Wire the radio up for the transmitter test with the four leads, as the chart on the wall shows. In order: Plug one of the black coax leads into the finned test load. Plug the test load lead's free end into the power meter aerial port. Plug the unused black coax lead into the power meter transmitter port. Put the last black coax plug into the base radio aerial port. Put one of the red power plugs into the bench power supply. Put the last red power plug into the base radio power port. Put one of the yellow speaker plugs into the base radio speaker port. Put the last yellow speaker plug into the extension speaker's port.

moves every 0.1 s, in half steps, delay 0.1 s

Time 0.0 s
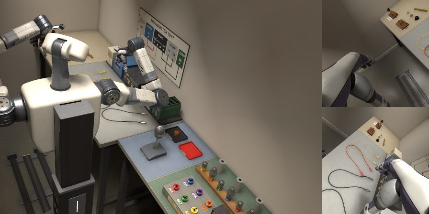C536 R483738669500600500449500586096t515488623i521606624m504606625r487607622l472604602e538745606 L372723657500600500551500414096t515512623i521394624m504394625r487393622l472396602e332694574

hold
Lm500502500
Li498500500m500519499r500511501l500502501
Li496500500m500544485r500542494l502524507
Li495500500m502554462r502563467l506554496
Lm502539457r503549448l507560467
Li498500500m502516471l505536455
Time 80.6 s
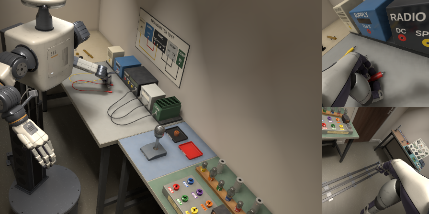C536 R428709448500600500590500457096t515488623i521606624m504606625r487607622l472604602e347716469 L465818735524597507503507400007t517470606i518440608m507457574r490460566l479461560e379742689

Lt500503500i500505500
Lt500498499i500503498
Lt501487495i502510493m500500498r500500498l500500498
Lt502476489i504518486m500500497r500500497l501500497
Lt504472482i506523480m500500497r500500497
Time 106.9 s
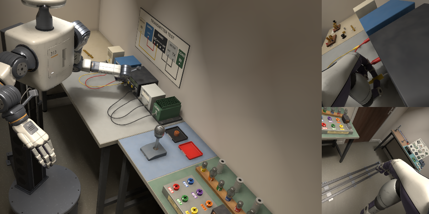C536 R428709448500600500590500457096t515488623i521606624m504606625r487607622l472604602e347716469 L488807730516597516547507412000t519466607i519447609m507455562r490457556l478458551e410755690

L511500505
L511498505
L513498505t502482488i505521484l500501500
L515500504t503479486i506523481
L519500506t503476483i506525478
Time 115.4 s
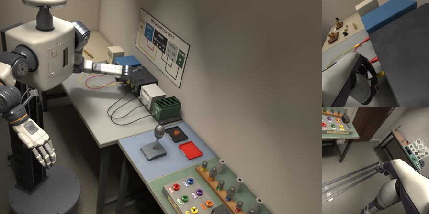C536 R428709448500600500590500457096t515488623i521606624m504606625r487607622l472604602e347716469 L489807729516597517551507415000t516458606i518443609m506455563r490457556l478458551e412756689

Lt504489491i504515489m500501504r500502503l500500503
Lt502508499i500496497m500499507r500502508l501502506
Lt502514502i499488499m500501510r500501505l501502507
Lt501515503i498486500
Lt501510502i499492501r500500502l500501503
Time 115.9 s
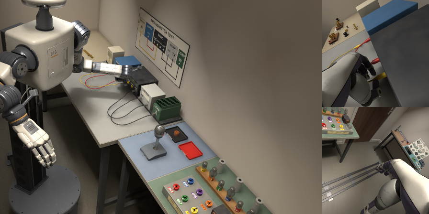C536 R427709448500600500590500457096t515488623i521606624m504606625r487607622l472604602e347716469 L488806730516597517552507415012t518472607i518434607m507457573r490459562l479460558e412756689

Lt500502499
Li500501500r500500502
Lr500500502
hold
Lr500501501
hold
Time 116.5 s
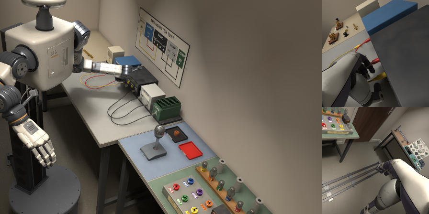C536 R428709448500600500590500457096t515488623i521606624m504606625r487607622l472604602e347716469 L489807730516597517551507415014t518474606i517433607m507457574r490459566l479461560e412756689

L494488497
L479468490
L458458501
L437464526500502498500e433474516
L426476553500506498500e422462521
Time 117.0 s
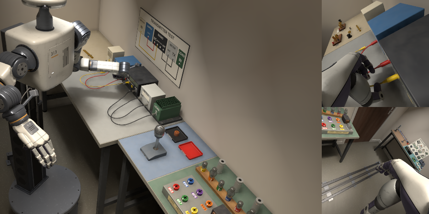C536 R428709448500600500590500457096t515488623i521606624m504606625r487607622l472604602e347716469 L481800731516597517551507414014t518474606i517433607m507457574r490460566l479461560e403753690

L422490574500506500500e424460517
L421498584502506500500e431460512
L422500586e435458510
L421502584500506498500e441458509
L423504582500506498500e449460508
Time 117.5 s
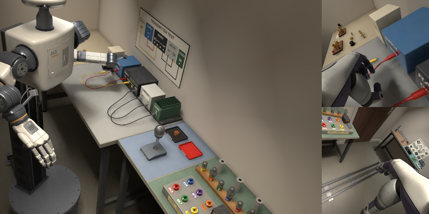C536 R428709448500600500590500457096t515488623i521606624m504606625r487607622l472604602e347716469 L460799752518597516546506412014t518474606i517433607m507457574r490460566l479461560e385742694

L423512582502506500500e456466505
L427528579502504500500e470474504
L438538570502504500500e482482502
L454536550e492490501
L471524530500502500500
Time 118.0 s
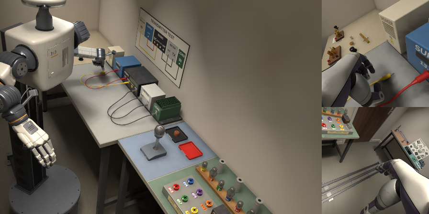C536 R428709448500600500590500457096t515488623i521606624m504606625r487607622l472604602e347716469 L443805770519597516543507410014t518474606i517433607m507457574r490460566l479461560e378736695

L487512512
L498502502
hold
hold
hold
L511514505
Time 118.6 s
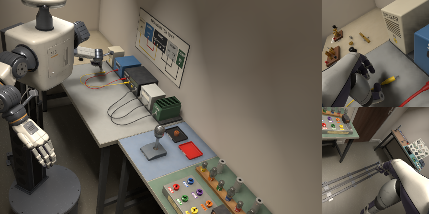C536 R428709448500600500590500457096t515488623i521606624m504606625r487607622l472604602e347716469 L441807772519597516542507410014t518474606i517433607m507457574r490460566l479461560e378735695

L521530510
L525538511
L521538508
L513532505
L506524503
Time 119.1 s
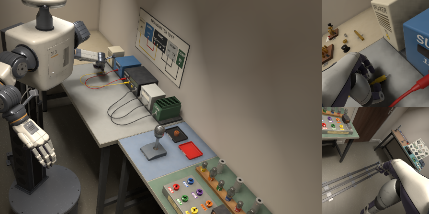C536 R428709448500600500590500457096t515488623i521606624m504606625r487607622l472604602e347716469 L446815774519597516542507410014t518474606i517433607m507457574r490460566l479461560e385740696

L502520502
L500520500
hold
hold
L500506500
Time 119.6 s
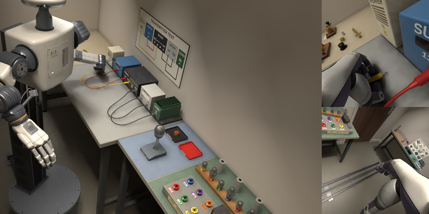C536 R428709448500600500590500457096t515488623i521606624m504606625r487607622l472604602e347716469 L446819774519597516542507410013t518473605i517433607m507457574r490460566l479461560e387742695

Lt499501501
Lt499501502
Lt500496501i501505500
hold
Li500505500
Lt500497501i500505501
hold
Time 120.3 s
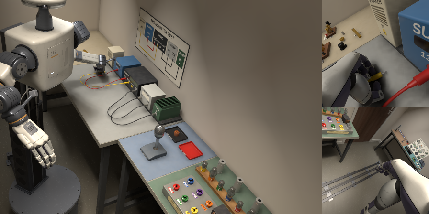C536 R428709448500600500590500457096t515488623i521606624m504606625r487607622l472604602e347716470 L447818774519597516542507410008t517470606i518438608m507457574r490460566l479461560e387742695

L496506502t500501501i501505500
Lt500503500i501506499
Li501506499
Li500505500
Lt500497500i500502498
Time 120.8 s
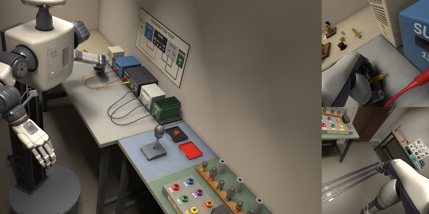C536 R428709448500600500590500457096t515488623i521606624m504606625r487607622l472604602e347716470 L446819774519597516542507410005t518471605i519446608m507457574r490460566l479461560e387742695

Lt501485495i503511491m500500498r500499498l500500498
Lt502474488i505520483m500500497r500500497l501500497
Lt503472483i506524479m500500497r500500497
Lm500500497r500500497l501499497
Lt503472481i507527476m500500497r500500497
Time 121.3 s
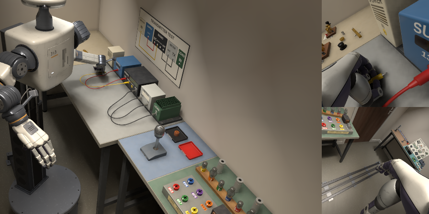C536 R428709448500600500590500457096t515488623i521606624m504606625r487607622l472604602e347716469 L446819774519597516542507410000t519466605i519446607m507457571r490460563l479461557e387742695

Lm500500497r500500497l500500498
Li507528475m500500497r500500497l500500498
hold
Lt503474480m500500497r500499498l500499498
hold
L498492502
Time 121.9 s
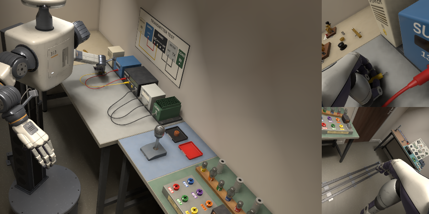C536 R428709448500600500590500457096t515488623i521606624m504606625r487607622l472604602e347716469 L446819774519597516542507410000t519465606i519446608m507457565r491459558l479460553e387742695

L498470502m500499498r499499498l500499499e483484508
L496448502t503476481i507528476e475474511
L495434505t502479485i506525480m500499498l500499498e473470511
L486430514500496500500t501483488i505522484m500499497r500499498
L472432532500494500500t501487491i504519487l500499498e482486502
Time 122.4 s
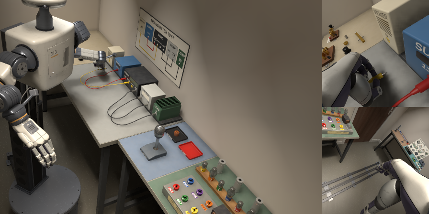C536 R428709448500600500590500457096t515488623i521606624m504606625r487607622l472604602e347716469 L445808775519597516543507410000t518464606i519445608m507455562r490458556l478458551e382736698

L458450549500492500500t500489492i503517489m500499499r500499499l500499499e490490501
L445484561498488502500m500500501r500499500
L453518562498488502500
L476544551500492502500l500501501
L503546538500496502500t501485490i503519487m500500501r500500501
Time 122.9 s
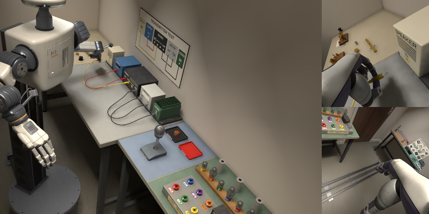C536 R427709448500600500590500457096t515488623i521606624m504606625r487607622l472604602e347716470 L434802788517597517550506414000t518465606i520446609m507455561r490457555l478457549e385735700

L523530527t501482488i504521484
L526512517t502479485i505523481l501500501
L513502508
L502500502t501483489i504520486m500500499r499499499l500499499
Lt501488492i504516489
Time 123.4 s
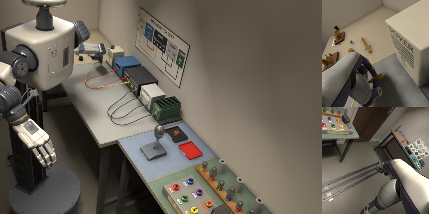C536 R428709448500600500590500457096t515488623i521606624m504606625r487607622l472604602e347716470 L438808794516597517551507414000t518465606i519446609m507455562r490457556l478458551e392737703

hold
Lm500500501l501501501
hold
hold
hold
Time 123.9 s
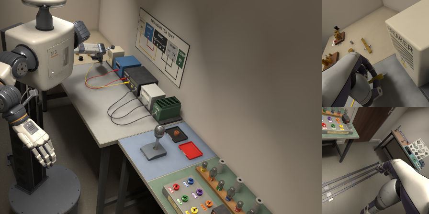C536 R428709448500600500590500457096t515488623i521606624m504606625r487607622l472604602e347716470 L438808794516597517551507414000t518466606i519446609m507455562r489456555l478458550e392737703

hold
L513498508
L526498519500504500500
L533498522
L531498520500504498500
L526498515
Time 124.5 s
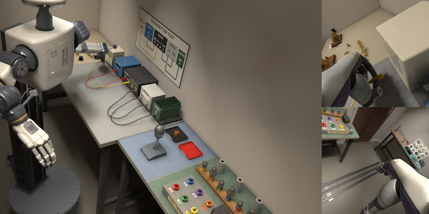C536 R428709448500600500590500457096t515488623i521606624m504606625r487607622l472604602e347716470 L444807798517597517549506413000t518466606i519446609m507455562r489456555l478458550e397737706

L520498512
L513500508
L513500507
L511502505
L511500505
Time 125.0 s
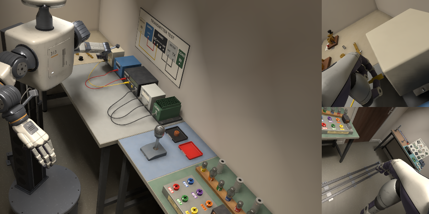C536 R428709448500600500590500457096t515488623i521606624m504606625r487607622l472604602e347716470 L448807800517597516549506413000t518466606i519446609m507455562r489456555l478458550e402736708

L511498505
L515498504t501486490i504517488r500501501
L517500504t501483488i504520486
L519500504t502480486i505522483
L521498504t503478483i506524480
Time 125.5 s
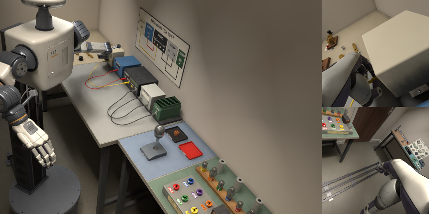C536 R427709448500600500590500457096t515488623i521606624m504606625r487607622l472604602e347716469 L449807801516597517549507413000t517465606i519446609m507455562r490457556l478458551e404737709

L525498505t504475481i507526477
L527498505t504473478i507528474
L527498505
L525498503502502500500
Lt505475480
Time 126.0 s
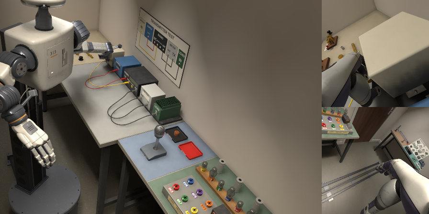C536 R427709448500600500590500457096t515488623i521606624m504606625r487607622l472604602e347716469 L451807801516597517550507413000t516463605i518444609m507455562r490457556l478458551e406737709

hold
hold
L513498505
L502498502e491494505
L496498500
L492500501
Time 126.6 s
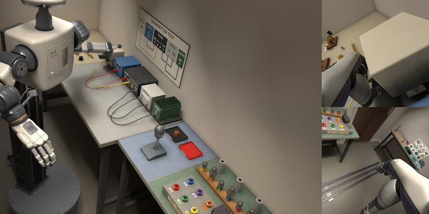C536 R428709448500600500590500457096t515488623i521606624m504606625r487607622l472604602e347716469 L450807801517597517549507413000t518464606i519444609m507455562r490457556l478458551e404736709

hold
L494500501
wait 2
Lt502485491i504518489
Lt500499500i500501500
Lt500502500i500498500
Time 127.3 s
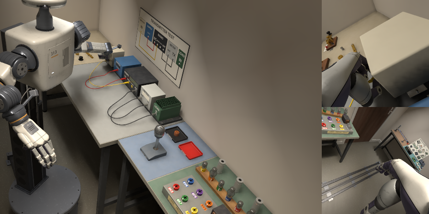C536 R428709448500600500590500457096t515488623i521606624m504606625r487607622l472604602e347716469 L450807801517597517548507413000t518465607i519445609m507455562r490457556l478458551e404736709

Lt500503499i500495500
Lt500509499i499489499m500501503r500501502l500501501
Lt499512501i499488499m500501506r500502504l501503503
Lt499507500i499493499m500500506r500501503l501502505
Lt499500500m499500506r500501506
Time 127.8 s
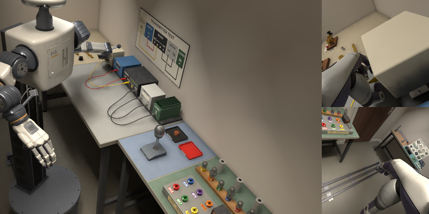C536 R428709448500600500590500457096t515488623i521606624m504606625r487607622l472604602e347716469 L449807801516597517549507413018t518477607i518432608m507456568r490459560l478461554e404736709

Li500501500m499501505
Lt500498500m500501504r500501505l500500502
Lr500500502
Lt500499500r500500502l500500502
L494490497m500500501
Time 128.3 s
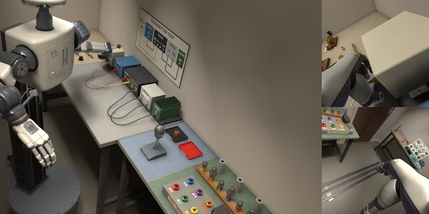C536 R428709448500600500590500457096t515488623i521606624m504606625r487607622l472604602e347716469 L449807801517597517549507413014t517474606i518433608m506457573r490460565l478461558e404736709

L485472490l501500502
L472456483
L459444477
L450440470e426488475
L441436465e427500460
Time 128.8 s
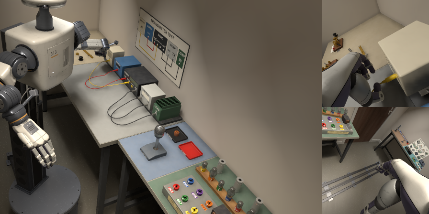C536 R428709448500600500590500457096t515488623i521606624m504606625r487607622l472604602e347716469 L441796796516597517549507413014t517473606i518433608m506457574r490460566l479461559e390733706

L439438465e437514449
L439438465e449520444
L446446468e460518450
L459460477e468506468
L476478487
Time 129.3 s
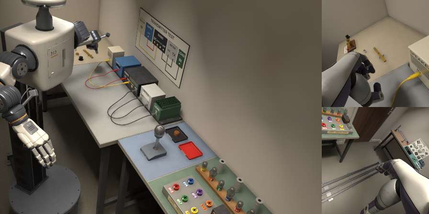C536 R428709448500600500590500457096t515488623i521606624m504606625r487607622l472604602e347716469 L427781787517597517549507413014t517473606i518433608m506457574r490460566l479461559e377736693

L489492495
L498500498
hold
hold
hold
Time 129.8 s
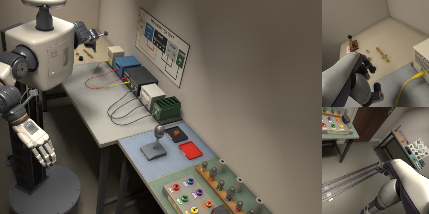C536 R428709448500600500590500457096t515488623i521606624m504606625r487607622l472604602e347716469 L425780787517597517549507413014t517473606i518433608m506457574r490460566l479461559e375736692

hold
hold
hold
hold
hold
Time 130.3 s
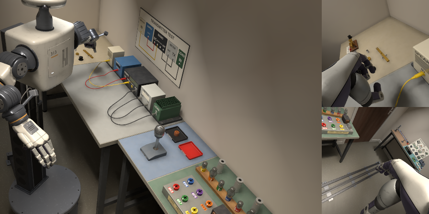C536 R428709448500600500590500457096t515488623i521606624m504606625r487607622l472604602e347716469 L425780787516597517549507413014t517473606i518433608m506457574r490460566l479461559e375736692

done
